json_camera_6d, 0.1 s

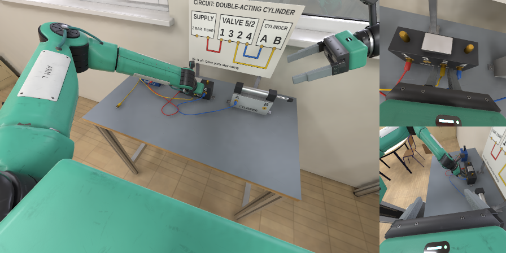R 294 -165 417, -79 18 58, 29 -73 62, 110. L 35 -186 801, 24 1 97, 93 30 -24, 26. Base. Camera 569, 0 -62 -79
{"right": {"position": [0.294, -0.165, 0.417], "rotation": [-0.534, -0.660, -0.528, 0.288, -0.729, 0.620], "gripper": 0.110}, "left": {"position": [0.035, -0.186, 0.801], "rotation": [0.289, -0.955, -0.062, 0.926, 0.295, -0.237], "gripper": 0.026}, "base": [0.000, 0.000, 0.000]}

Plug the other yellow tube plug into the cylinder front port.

{"right": {"position": [0.294, -0.165, 0.417], "rotation": [-0.533, -0.661, -0.529, 0.288, -0.729, 0.620], "gripper": 0.110}, "left": {"position": [0.033, -0.187, 0.796], "rotation": [0.289, -0.955, -0.062, 0.926, 0.295, -0.237], "gripper": 0.026}, "base": [0.000, 0.000, 0.000]}
